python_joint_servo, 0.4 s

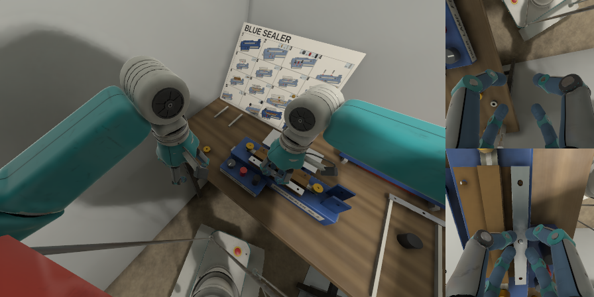R joints 36 10 -61 74 38 -85 -54, 369 -52 74, -4 -1 -100, -42 91 1, 20, tips 0 -14 122, 19 0 123, 0 19 123, -16 0 123. L joints -3 7 -29 113 5 -108 44, 278 171 122, -1 1 -100, -97 -24 1, 48, tips 0 31 123, 31 0 123, 0 -31 123, -31 0 123. Torso joints 651. Base. Head 20 55. Camera 144 25 455, 54 20 -82, 34 -94 0
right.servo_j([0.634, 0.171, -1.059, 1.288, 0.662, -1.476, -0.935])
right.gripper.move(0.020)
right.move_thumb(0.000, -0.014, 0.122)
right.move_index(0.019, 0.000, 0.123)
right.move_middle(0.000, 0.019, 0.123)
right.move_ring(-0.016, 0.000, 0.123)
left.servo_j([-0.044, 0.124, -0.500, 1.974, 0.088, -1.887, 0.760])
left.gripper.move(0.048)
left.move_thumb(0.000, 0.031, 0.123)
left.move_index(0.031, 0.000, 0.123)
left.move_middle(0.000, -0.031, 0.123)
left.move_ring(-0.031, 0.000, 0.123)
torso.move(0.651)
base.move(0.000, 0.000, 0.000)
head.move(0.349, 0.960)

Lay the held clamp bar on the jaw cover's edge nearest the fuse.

right.servo_j([0.630, 0.158, -1.065, 1.244, 0.657, -1.444, -0.950])
right.gripper.move(0.005)
right.move_thumb(0.000, -0.007, 0.118)
right.move_index(0.006, 0.000, 0.117)
right.move_middle(0.000, 0.006, 0.117)
right.move_ring(-0.004, 0.000, 0.116)
left.servo_j([-0.042, 0.123, -0.499, 1.973, 0.089, -1.887, 0.760])
left.gripper.move(0.049)
left.move_thumb(0.000, 0.031, 0.122)
left.move_index(0.032, 0.000, 0.123)
left.move_middle(0.000, -0.032, 0.123)
